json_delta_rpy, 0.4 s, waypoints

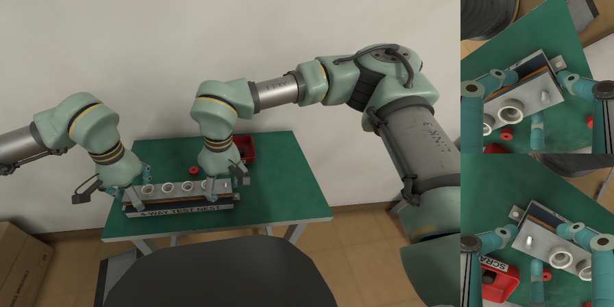R 411 -28 66, 0 0 -100, 4 100 0, 56, tips 0 -36 146, 32 18 147, -32 17 147. L 419 193 54, 0 0 -100, 4 100 0, 57, tips 0 37 147, 32 -18 147, -32 -18 147. Base. Camera 106 -10 502, 68 -10 -72, -14 -99 0

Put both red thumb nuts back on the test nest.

{"right": {"position": {"x": 11.0, "y": 8.4, "z": 33.5}, "rotation": {"roll": 0.1, "pitch": 0.0, "yaw": 14.0}, "grip": 0.41, "thumb": {"thumb_x": 0.0, "thumb_y": -1.0, "thumb_z": 0.0}, "index": {"index_x": -0.1, "index_y": -0.3, "index_z": 0.0}, "middle": {"middle_x": 0.2, "middle_y": -0.1, "middle_z": 0.0}}, "left": {"position": {"x": -0.3, "y": 0.6, "z": 21.2}, "grip": 0.41, "thumb": {"thumb_x": 0.0, "thumb_y": -0.3, "thumb_z": -0.3}, "index": {"index_x": -0.4, "index_y": -0.7, "index_z": 0.0}, "middle": {"middle_x": -0.1, "middle_y": -0.4, "middle_z": 0.0}}, "base": {"forward": 0.1, "left": 0.0, "turn_left": 0.0}}
